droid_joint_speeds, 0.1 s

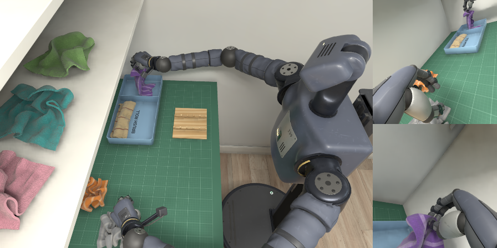R joints 64 52 -66 65 7 -49 77, 742 -539 954, 44 -33 -84, 67 -50 55, 0, tips 15 42 123, 23 56 125, 5 55 124, -10 43 56, -22 42 51. L joints 76 51 -85 77 124 -42 -36, 628 202 928, -2 -35 -94, -69 68 -25, 29, tips 15 -25 124, 23 -69 125, 7 -70 125, -10 -40 66, -22 -39 59. Torso joints 677. Base. Camera 427 546 1840, 3 -63 -78, -100 -5 0

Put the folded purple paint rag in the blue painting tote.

[-0.02, -0.10, 0.00, -0.19, -0.12, 0.17, 0.05, 1.00, 0.000, 0.000, 0.000, 0.000, 0.000, 0.000, 0.000, 0.000, 0.000, 0.000, 0.000, 0.000, 0.000, 0.000, 0.000, 0.00, 0.00, 0.00, 0.00, 0.00, 0.00, 0.00, 0.69, 0.000, 0.000, 0.000, 0.000, 0.000, 0.000, 0.000, 0.000, 0.000, 0.000, 0.000, 0.000, 0.000, 0.000, 0.000, 0.000, 0.000, 0.000, 0.00]
